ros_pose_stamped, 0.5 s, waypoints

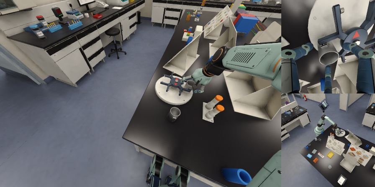R 558 98 100, 27 17 -95, 70 64 31, 88, tips 0 -52 146, 45 26 147, -45 26 147. Base. Head 23 53. Camera 56 239 549, 55 23 -80, 39 -92 0
pose: {position: {x: 0.5582, y: 0.0980, z: 0.1003}, orientation: {x: 0.402, y: 0.902, z: 0.132, w: 0.091}}
gripper: {position: 0.0880}
thumb: {thumb_x: 0.0000, thumb_y: -0.0519, thumb_z: 0.1463}
index: {index_x: 0.0451, index_y: 0.0258, index_z: 0.1470}
middle: {middle_x: -0.0453, middle_y: 0.0259, middle_z: 0.1466}
base: {forward: 0.0000, left: 0.0000, turn_left: 0.000}
head: {pan: 0.397, tilt: 0.929}

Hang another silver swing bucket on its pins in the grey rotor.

pose: {position: {x: 0.5299, y: 0.0412, z: 0.1872}, orientation: {x: 0.454, y: 0.870, z: 0.128, w: 0.142}}
gripper: {position: 0.0883}
thumb: {thumb_x: 0.0000, thumb_y: -0.0513, thumb_z: 0.1464}
index: {index_x: 0.0456, index_y: 0.0258, index_z: 0.1461}
middle: {middle_x: -0.0453, middle_y: 0.0260, middle_z: 0.1465}
base: {forward: -0.0001, left: -0.0001, turn_left: 0.000}
